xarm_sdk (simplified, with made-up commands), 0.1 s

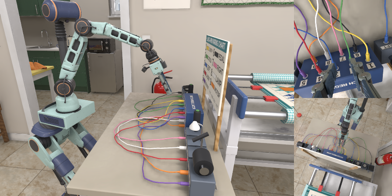R 610 200 194, 43 12 -90, -26 97 0, 32. Base. Camera 918 -838 548, -37 86 -35, 92 39 0
arm.set_servo_cartesian([609.6, 200.0, 193.9, 179.7, 26.3, -165.3])
arm.set_gripper_position(198)
base.move(0.0, 0.0, 0.0)

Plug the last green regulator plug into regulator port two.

arm.set_servo_cartesian([566.8, 170.8, 224.3, 180.0, 21.1, -164.8])
arm.set_gripper_position(370)
